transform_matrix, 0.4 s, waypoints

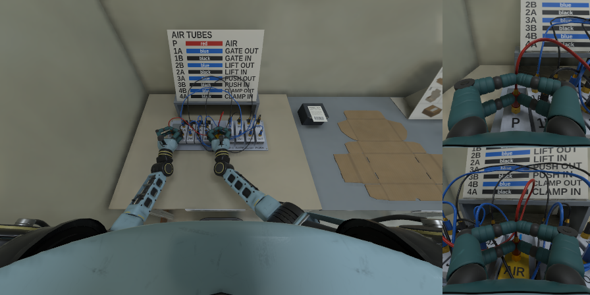R 561 15 99, 99 12 2, 12 -99 0, 0, tips 19 -6 108, 19 6 108, -19 9 110, -19 -9 110. L 561 247 99, 100 0 2, 0 -100 0, 0, tips 19 5 108, 19 -6 108, -19 -9 110, -19 9 110. Base. Head 0 60. Camera 107 -1 684, 50 0 -86, 0 -100 0
right matrix: -0.022 0.124 0.992 0.561 -0.004 -0.992 0.124 0.015 1.000 -0.001 0.023 0.099; gripper: 0.000; thumb: 0.019 -0.006 0.108; index: 0.019 0.006 0.108; middle: -0.019 0.009 0.110; ring: -0.019 -0.009 0.110
left matrix: -0.016 0.002 1.000 0.561 0.000 -1.000 0.002 0.247 1.000 0.000 0.016 0.099; gripper: 0.000; thumb: 0.019 0.005 0.108; index: 0.019 -0.006 0.108; middle: -0.019 -0.009 0.110; ring: -0.019 0.009 0.110
base: 0.000 0.000 0.000
head: 0.001 1.051

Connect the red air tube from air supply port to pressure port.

right matrix: -0.014 0.125 0.992 0.562 -0.002 -0.992 0.125 0.014 1.000 0.000 0.014 0.097; thumb: 0.019 -0.006 0.105; index: 0.019 0.002 0.102; middle: -0.019 0.002 0.102; ring: -0.019 -0.002 0.102
left matrix: -0.003 0.001 1.000 0.563 0.002 -1.000 0.001 0.247 1.000 0.002 0.003 0.098; thumb: 0.019 0.005 0.105; index: 0.019 -0.002 0.103; middle: -0.019 -0.002 0.102; ring: -0.019 0.002 0.102
head: -0.002 1.051
